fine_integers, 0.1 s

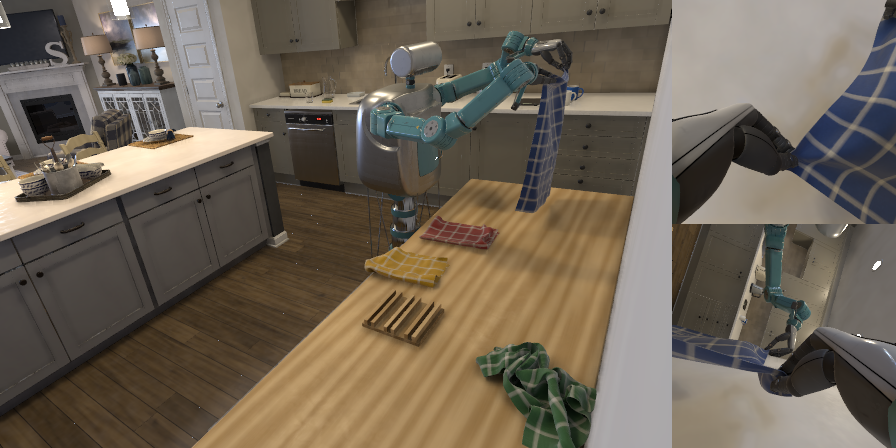R 600 -126 1378, 63 71 -32, -65 70 30, 0, tips 14 37 126, 17 49 125, 5 48 126. L 599 150 1380, 64 1 -77, -74 25 -62, 0, tips 15 -37 125, 20 -48 125, 5 -46 125. Base. Camera 883 -1659 1616, -56 71 -43, 81 57 -11
59992,-12647,137794,-5166,19089,7810,0,1351,3728,12577,1728,4885,12486,458,4832,12608,59929,14977,137979,-15560,19977,-5570,0,1483,-3727,12503,1975,-4817,12487,459,-4604,12486,0,0,0

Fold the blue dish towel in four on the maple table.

60129,-12765,137319,-5723,18385,8926,0,1767,6438,11513,1977,3469,11906,479,3926,12181,60013,15116,137483,-15564,19973,-5558,41,1714,-6182,11510,1930,-3511,11849,496,-3897,12104,-1,1,0
